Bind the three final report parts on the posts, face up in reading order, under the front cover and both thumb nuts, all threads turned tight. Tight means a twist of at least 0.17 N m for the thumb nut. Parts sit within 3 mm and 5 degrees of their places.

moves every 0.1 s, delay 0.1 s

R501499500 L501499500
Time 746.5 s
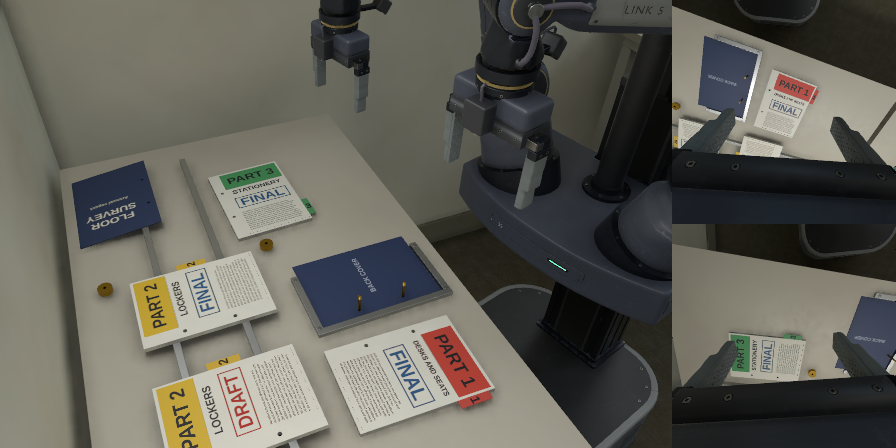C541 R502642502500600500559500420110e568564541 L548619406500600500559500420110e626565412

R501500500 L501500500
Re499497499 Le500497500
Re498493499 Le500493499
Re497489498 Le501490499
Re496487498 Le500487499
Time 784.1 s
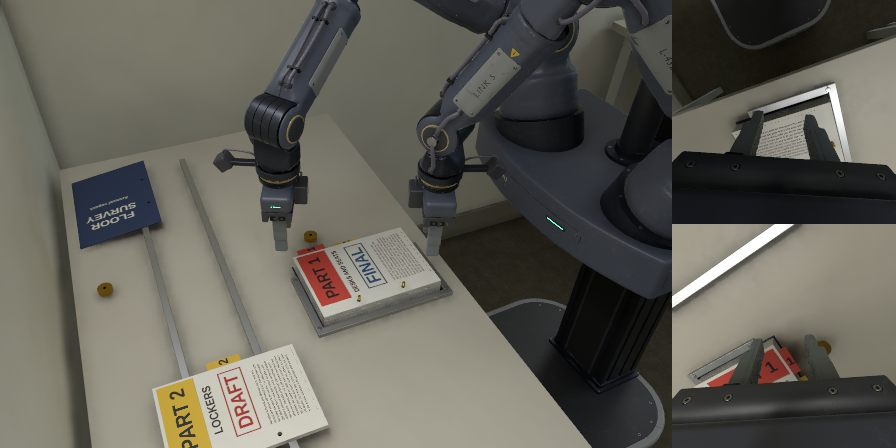C541 R478680451500600504510496599047e515578500 L540680444501600504490504401046e574554420

R504499570503539499500 L477499487503539499500
R511499567502540498500 L470499490502540499500
R516499565502540498500 L465500493502541499500
R519499558503538498500 L463500496502538498500
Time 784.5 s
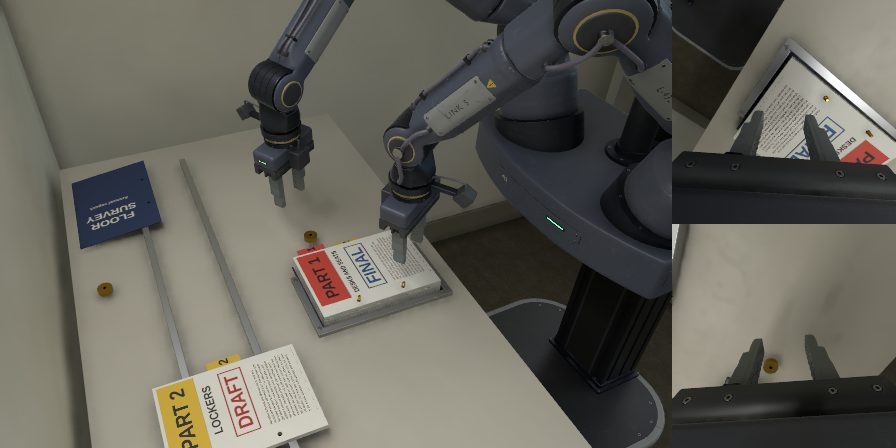C541 R480680480506600506563492577047e518570515 L529680439505600506437508423046e569561406

R520499546502532498500 L466500499502532498500
R517499531501523498500 L474500502501524499500
R514499522501517499500 L480499502501518500500
R508499510501509499500 L489499502500510500500
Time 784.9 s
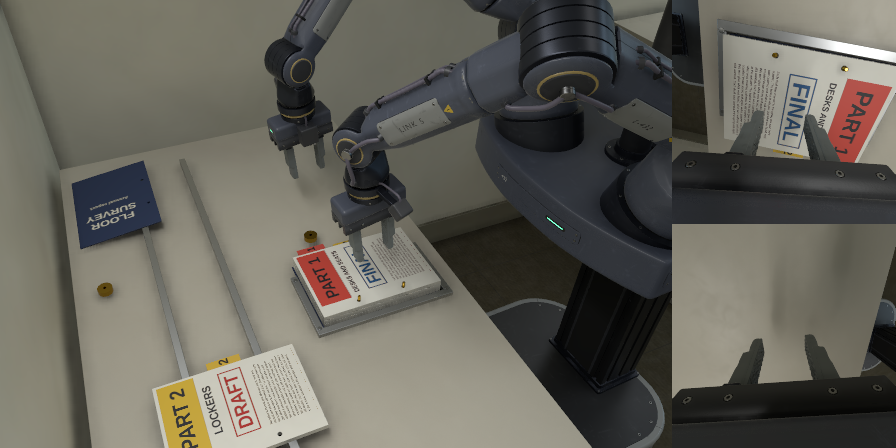C541 R487680498511599504589489543047e524563525 L515680439511599505411512457046e562573402

hold
R501499499
R501499500500500500500
hold
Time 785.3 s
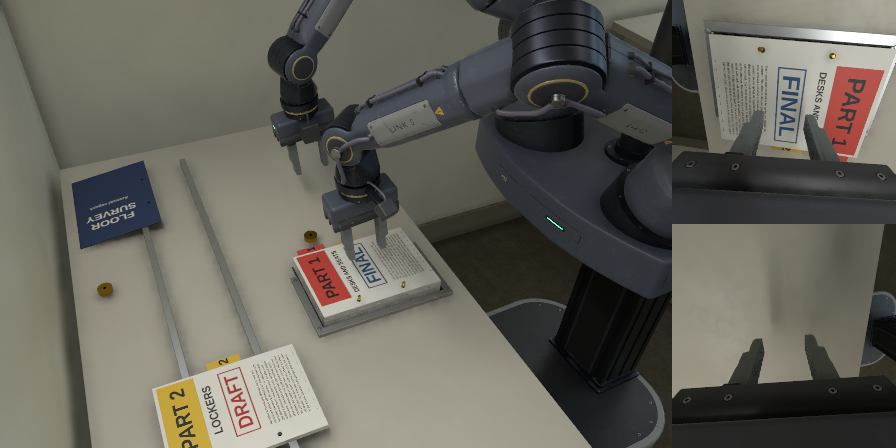C541 R488680500511599505592488538047e525562526 L513680439512599504408512462046e560575402

hold
R501499499 L502499499
L502499498
hold
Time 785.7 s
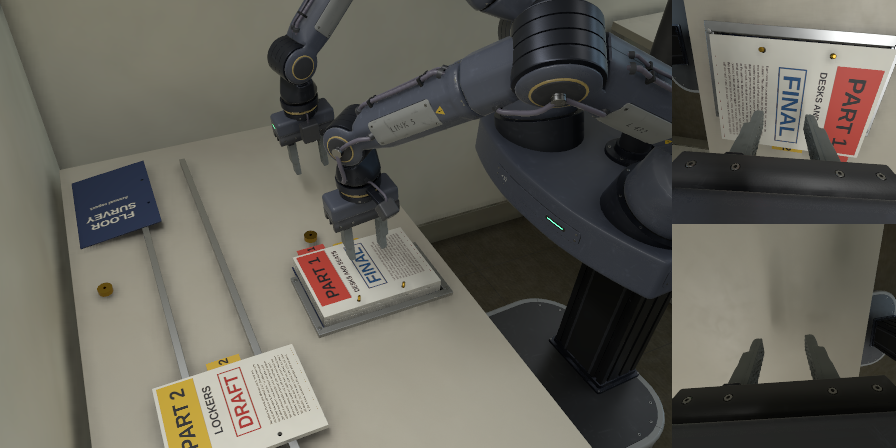C541 R488680500511599504592488538047e525562526 L514680439511599504408512462046e560575402

hold
hold
B502498500
B509492500
B518484500
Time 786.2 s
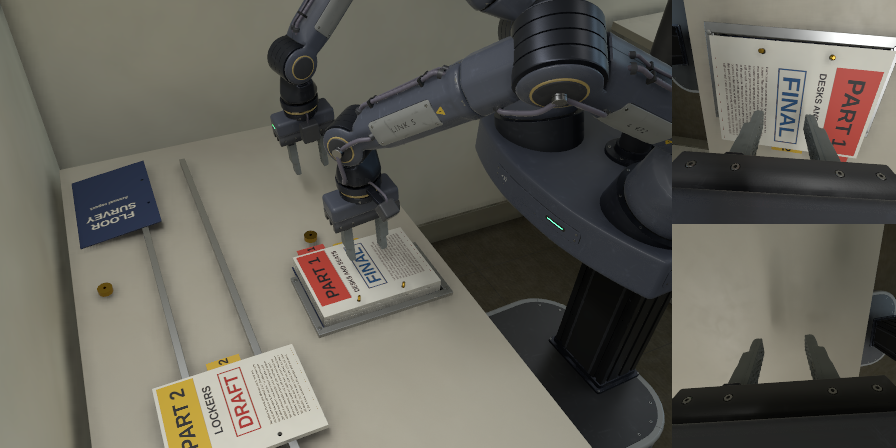C541 R488680500511599504592488538047e524562526 L513680439511599504408512462046e560575402

B528476500
B536469500
B542464500
B545460501
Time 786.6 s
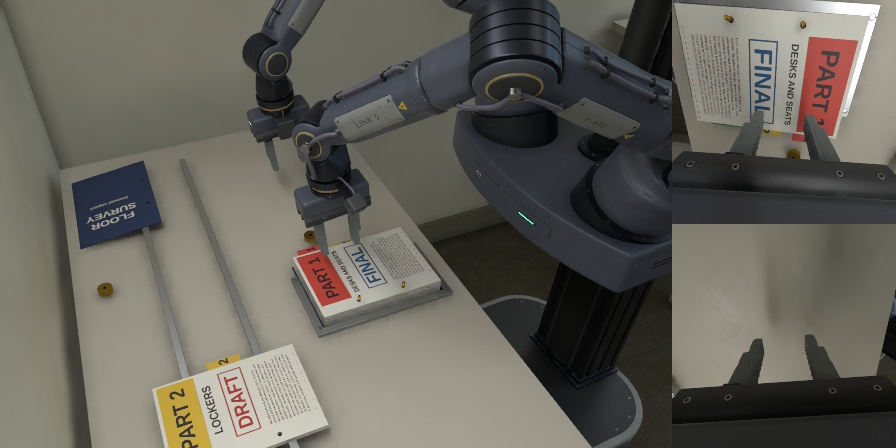C541 R474680504511599505592488538047e510563530 L499680443511599504408512462046e546575406

B548458501
B549457500
B547459500
B543463500
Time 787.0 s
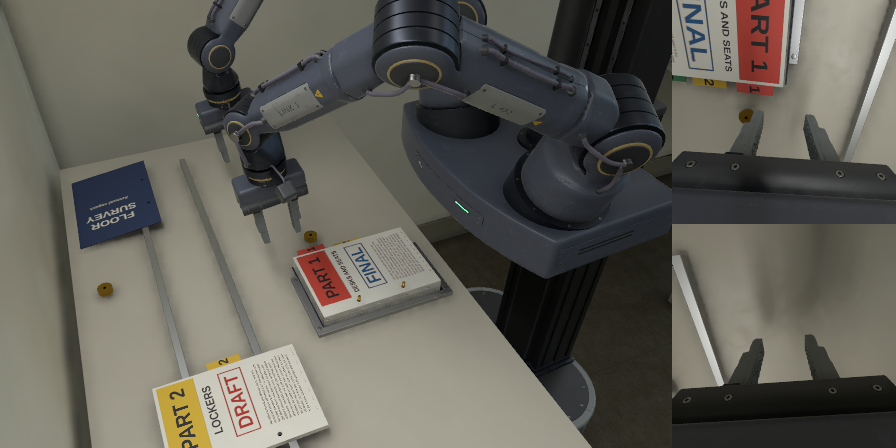C541 R448680511511599504592488538047e485562537 L474680451511599504408512462046e520575414

B537469500
B529475500
L502499499 B520482500
B511490500
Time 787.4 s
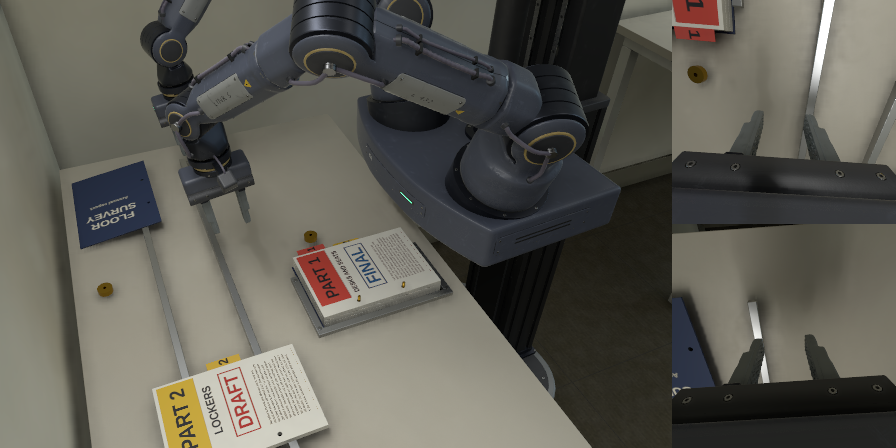C541 R428680517512599504591488538047e464562543 L453680456511599504408512462046e500575419

hold
B501499500
hold
B502498500
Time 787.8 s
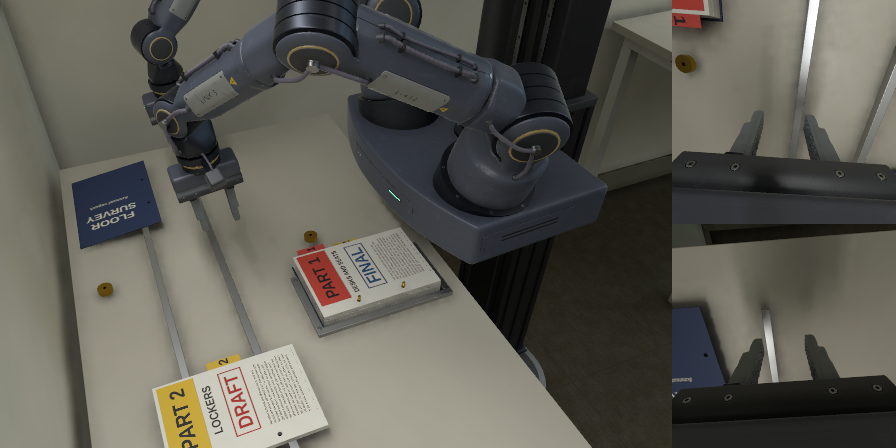C541 R425680518511599505592488538047e461562544 L450679457511599504408512462046e496575420

B503497500
B504497500
B505497500
B505496500
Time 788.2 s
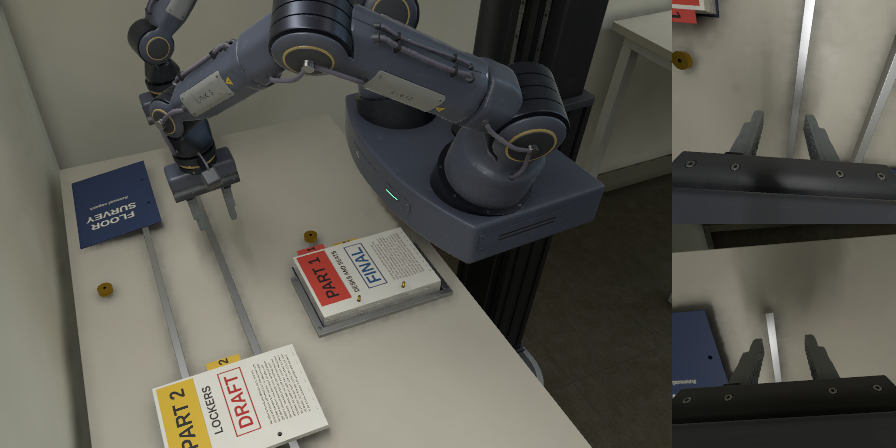C541 R423680519511599504592488538047e459562545 L448680458511599504408512462046e495575421

B505495500
B506495500
B507494500
B507494500
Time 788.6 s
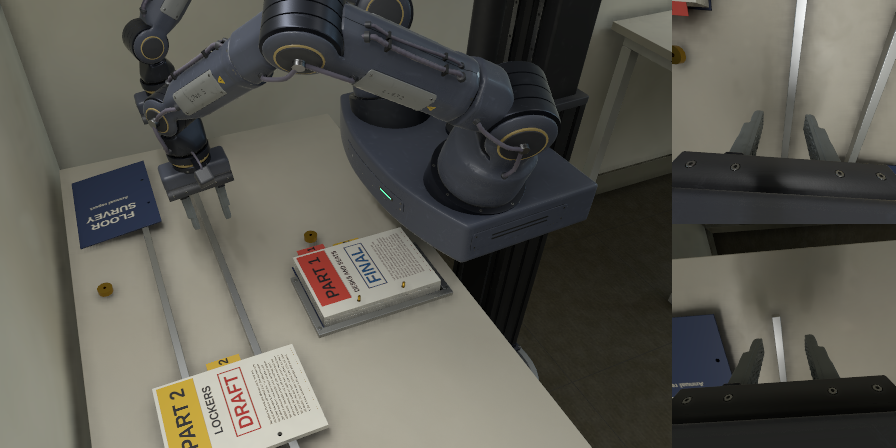C541 R420680519511599504592488538047e456562546 L445680459511599504408512462046e492575422

B507494500
B507494500
B507493500
B508493500
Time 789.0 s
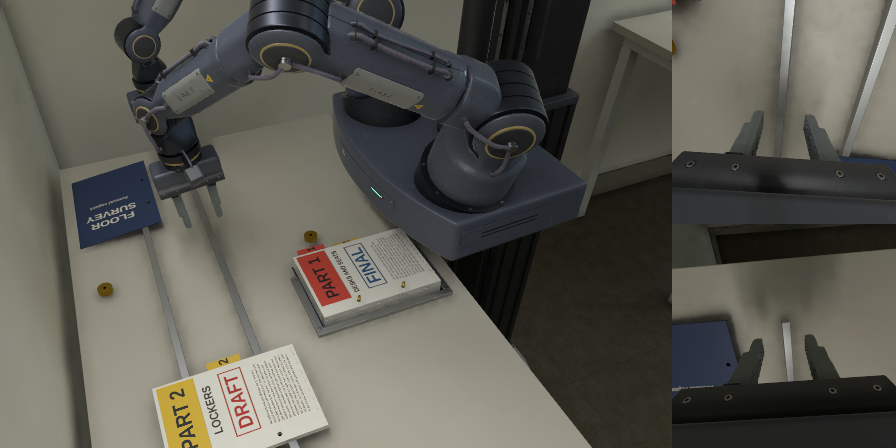C541 R416680520511599504592488538047e452562547 L442680460511599504408512462046e488575423

B508493500
B508493500
B508492500
B509493500
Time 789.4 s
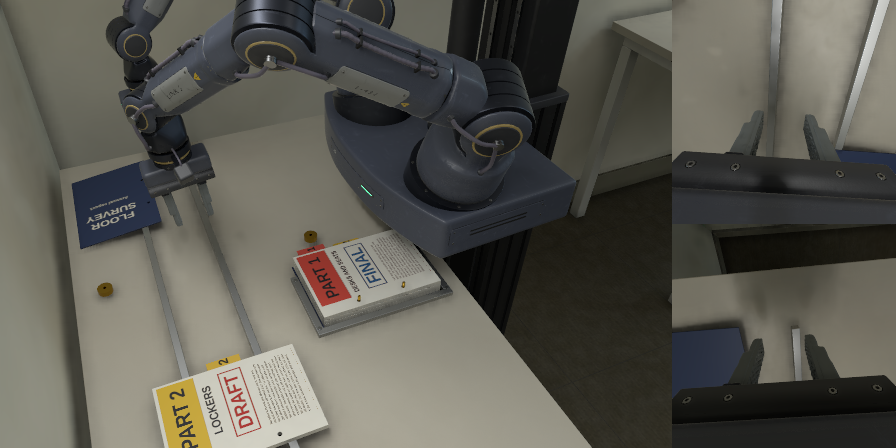C541 R412680522511599504592488538047e448562548 L437680461511599504408512462046e484575424

B509493501
B508493500
B507493500
B507494500
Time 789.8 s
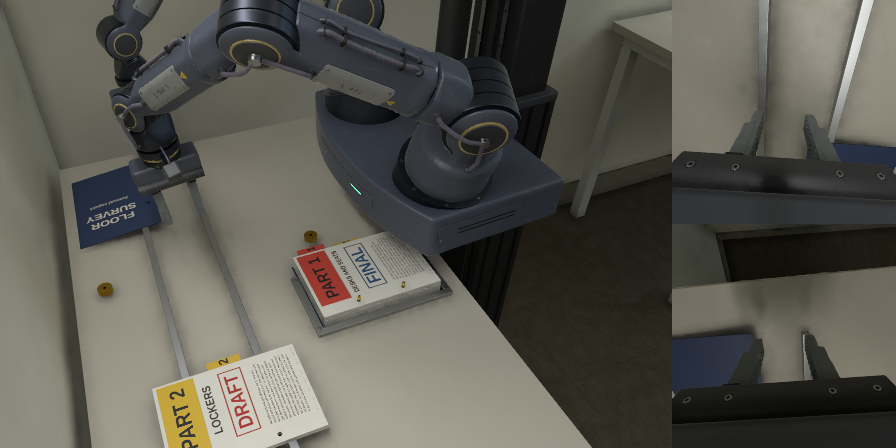C541 R407680523511599505591488538047e443562549 L432680462511599504408512462046e479575425

B507494500
B507494500
B507494500
B506495500
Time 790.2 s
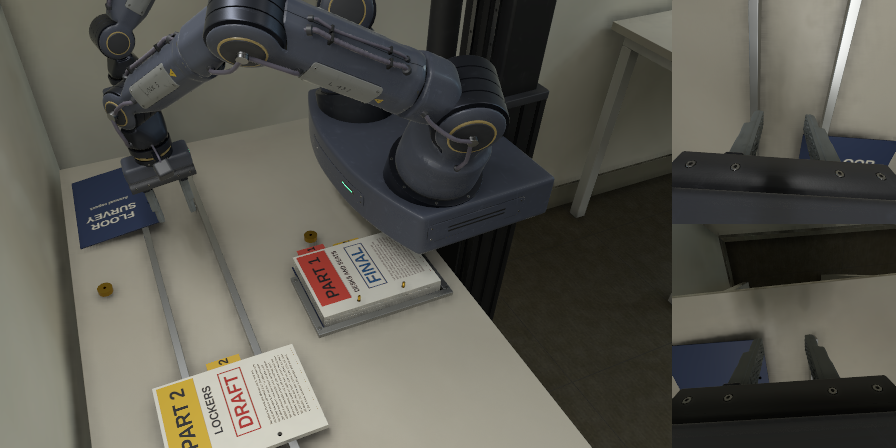C541 R403680524511599504592488538047e439562550 L428680463511599504408512462046e475575427

B505495500
B504496500
B504497500
B504497500
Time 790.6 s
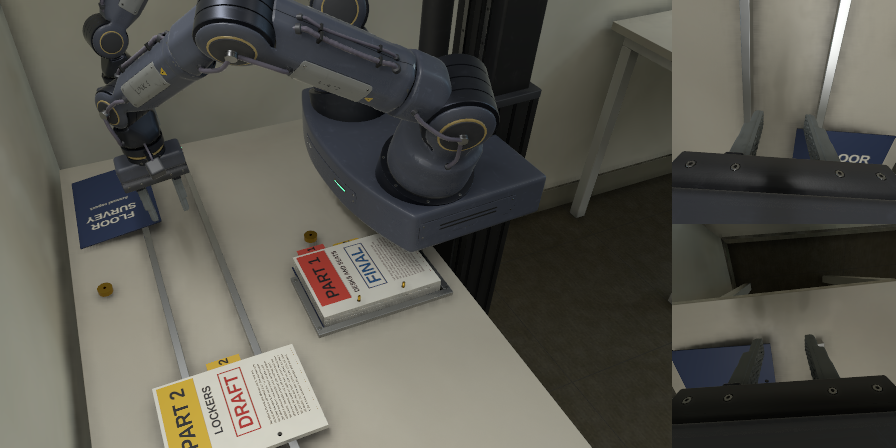C541 R400680525511599504591488538047e436562551 L426680464511599504408512462046e472575428

hold
B502498500
hold
hold
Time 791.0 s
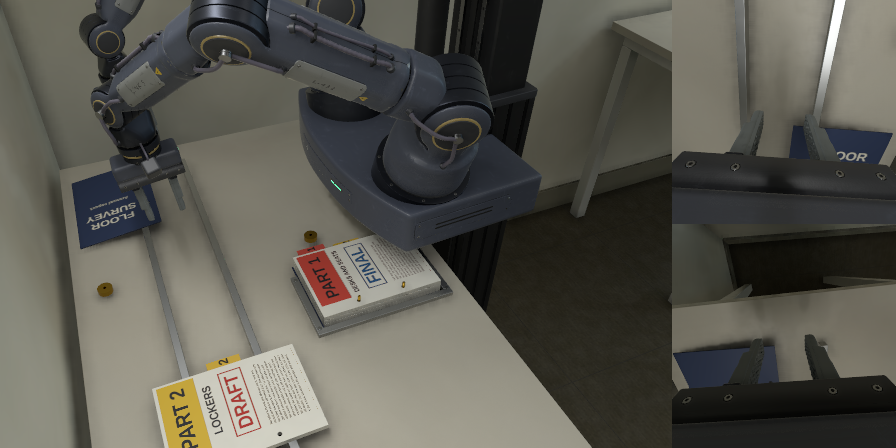C541 R399680525511599504591488538047e435562552 L424680465511599504408512462046e471575428

hold
hold
hold
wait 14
R489498495 L489499495
